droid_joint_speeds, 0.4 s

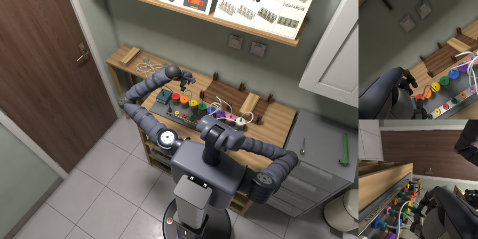R joints 62 20 -80 136 24 -63 -12, 367 122 1048, 74 30 -60, -33 94 8, 1, tips 20 35 106, 18 57 107, 7 45 63, -10 43 56, -22 42 51. L joints 95 76 -52 124 88 -99 45, 421 324 1228, 0 0 -100, -100 0 0, 15, tips 17 -26 106, 17 -69 107, 7 -44 74, -10 -40 66, -21 -39 59. Torso joints 723. Base. Camera -383 -126 2204, 49 31 -81, 50 -86 -3

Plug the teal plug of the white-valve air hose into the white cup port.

[-0.62, 0.10, -0.50, -0.10, -1.66, -0.10, 0.00, 1.00, 0.000, 0.006, -0.003, 0.002, -0.005, -0.003, 0.000, 0.000, 0.000, 0.000, 0.000, 0.000, 0.000, 0.000, 0.000, 0.00, 0.00, 0.00, 0.00, 0.00, 0.00, 0.00, 0.84, 0.000, 0.000, 0.000, 0.000, 0.000, 0.000, 0.000, 0.000, 0.000, 0.000, 0.000, 0.000, 0.000, 0.000, 0.000, 0.000, 0.000, 0.000, 0.000]
